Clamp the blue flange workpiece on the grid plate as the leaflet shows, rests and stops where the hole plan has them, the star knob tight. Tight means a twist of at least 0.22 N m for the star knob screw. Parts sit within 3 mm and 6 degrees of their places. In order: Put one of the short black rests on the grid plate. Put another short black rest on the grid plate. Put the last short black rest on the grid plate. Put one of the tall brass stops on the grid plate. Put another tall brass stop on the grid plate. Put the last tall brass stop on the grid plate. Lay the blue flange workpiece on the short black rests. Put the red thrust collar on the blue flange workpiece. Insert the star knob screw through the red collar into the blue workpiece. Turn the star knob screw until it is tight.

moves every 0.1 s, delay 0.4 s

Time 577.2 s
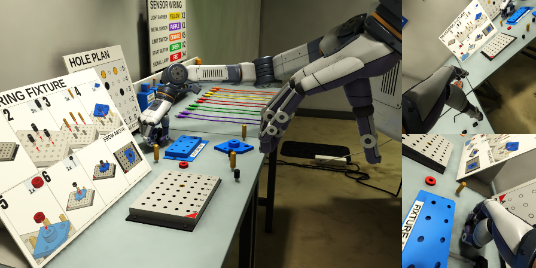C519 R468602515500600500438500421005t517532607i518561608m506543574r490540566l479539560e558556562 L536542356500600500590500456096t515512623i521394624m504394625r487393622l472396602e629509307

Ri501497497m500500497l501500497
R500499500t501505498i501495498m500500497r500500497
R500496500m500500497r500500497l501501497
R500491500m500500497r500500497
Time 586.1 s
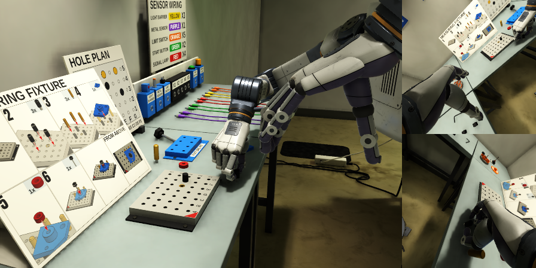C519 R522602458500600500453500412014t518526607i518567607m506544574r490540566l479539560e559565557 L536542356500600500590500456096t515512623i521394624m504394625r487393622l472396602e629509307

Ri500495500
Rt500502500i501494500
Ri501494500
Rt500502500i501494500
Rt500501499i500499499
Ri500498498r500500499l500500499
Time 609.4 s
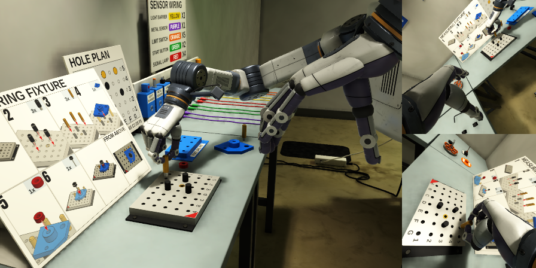C519 R479590454496600497439495421003t518534606i519558608m507545563r490543556l478542551e542560540 L536542356500600500590500456096t515512623i521394624m504394625r487393622l472396602e629509307

hold
R499501500
Rt499503499i501494497
R499502500
R500502500
R500503500
R500503500
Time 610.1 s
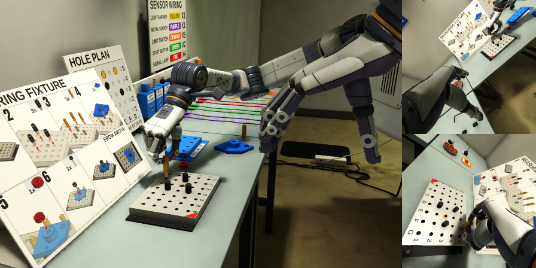C519 R479590454495600496439494421003t518534606i519558608m507545563r490543556l478542551e542560540 L536542356500600500590500456096t515512623i521394624m504394625r487393622l472396602e629509307

R500505500
R500506500
R500506500
R500505500
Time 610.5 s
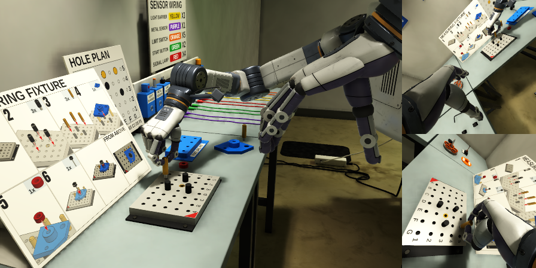C519 R479591454495600497439494421003t517533606i518558608m507545563r490543556l478542551e542560540 L536542356500600500590500456096t515512623i521394624m504394625r487393622l472396602e629509307

R500504500
hold
hold
hold
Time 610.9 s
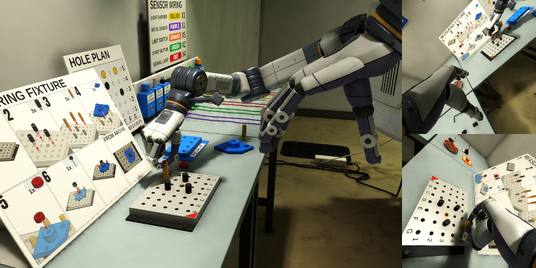C519 R479593454495600496439494421003t517533606i518558608m507545563r490543556l478542551e543561540 L536542356500600500590500456096t515512623i521394624m504394625r487393622l472396602e629509307

hold
Rt500502499i500497498
Rt500500501i500499500
Rt500498500i500502500
Rt500495500i500504500
Rt500492500i499509499m500499503r500499502l500499501
Rm500499506r500496504l501497503
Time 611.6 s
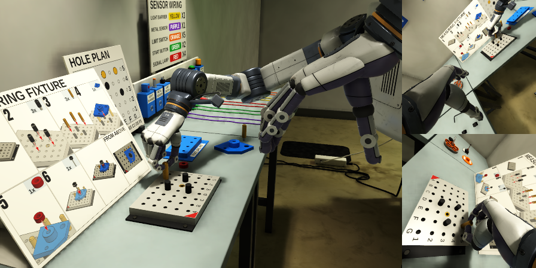C519 R479594454495600496439494421003t517533606i518558608m507545563r490543556l478542551e543562540 L536542356500600500590500456096t515512623i521394624m504394625r487393622l472396602e629509307

Rt500498500i499505500r500499505l500499504
Rm500500506r500499503l501499503
R500499500m500500505r500501505l500501504
R500497500m499500504l501499504
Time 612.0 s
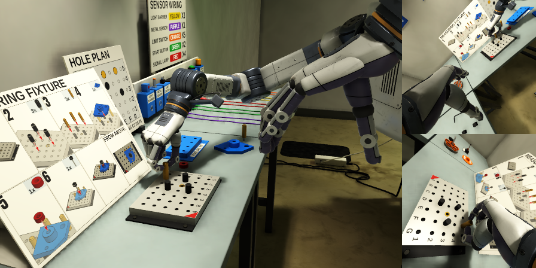C519 R479594454495600497439494421010t517528607i518563608m507545564r490543556l478542551e543562540 L536542356500600500590500456096t515512623i521394624m504394625r487393622l472396602e629509307

R501491502500501500500m499500503l501499504
R501483505500503500500r500500502
R503479515500508500500m500500501l500500501
R505478529501515499500r500499501
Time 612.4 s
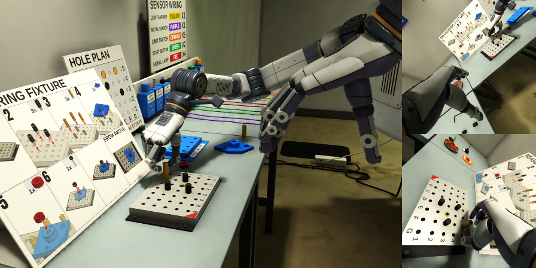C519 R479594454495600497439494421014t517526607i517567608m507544571r490541562l478540555e543562540 L536542356500600500590500456096t515512623i521394624m504394625r487393622l472396602e629509307

R503480540501520498500r500499501
R499482544501523498500
R492483543501524498500e508487520
R484483541501525498500
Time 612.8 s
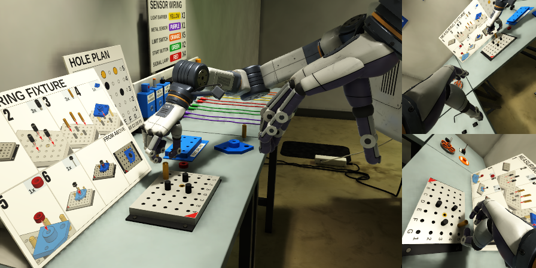C519 R479588457495600497434495425014t517526607i517568608m506543574r490541565l479539559e543560543 L536542356500600500590500456096t515512623i521394624m504394625r487393622l472396602e629509307

R479487537501523498500
R479496531500520498500
R482509522500514498500
R488523513500509499500
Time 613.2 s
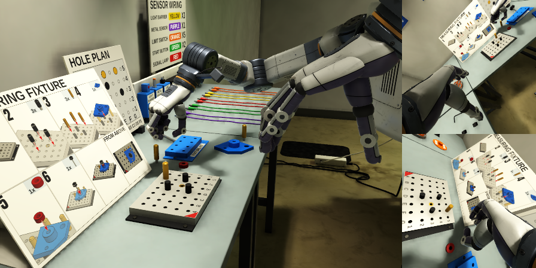C519 R479581474497600499414497449014t517526607i517568608m506543574r490540566l479539559e548555552 L536542356500600500590500456096t515512623i521394624m504394625r487393622l472396602e629509307

R494528506501504500500
R498525502
R500515500
R501507500
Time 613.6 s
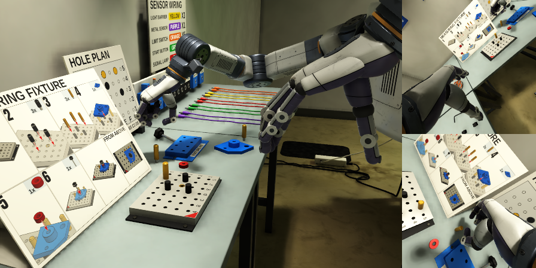C519 R471579488500600499403500476014t517526607i517568608m506543574r490540566l479539559e548553554 L536542356500600500590500456096t515512623i521394624m504394625r487393622l472396602e629509307

hold
hold
hold
hold
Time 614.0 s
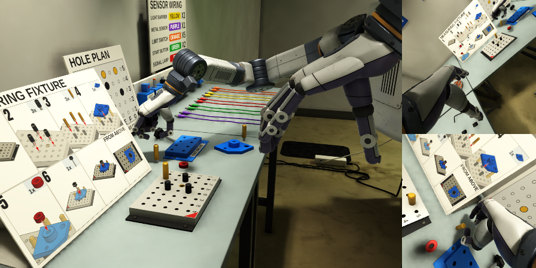C519 R470588489500600500402500479014t517526607i517568608m506543574r490540566l479539559e550557554 L536542356500600500590500456096t515512623i521394624m504394625r487393622l472396602e629509307

R500505499
R500511499
R500516500
R500517500
R500513500
R500507500
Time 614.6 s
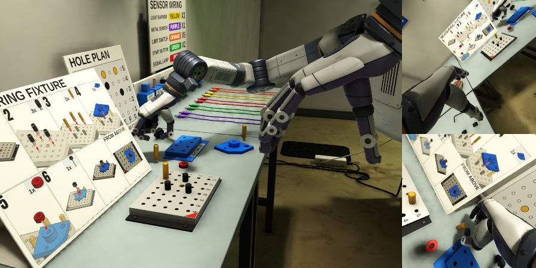C519 R470589489500600500402500479014t517526607i517568608m506543574r490540566l479539559e550557554 L536542356500600500590500456096t515512623i521394624m504394625r487393622l472396602e629509307

R500503500
hold
hold
hold
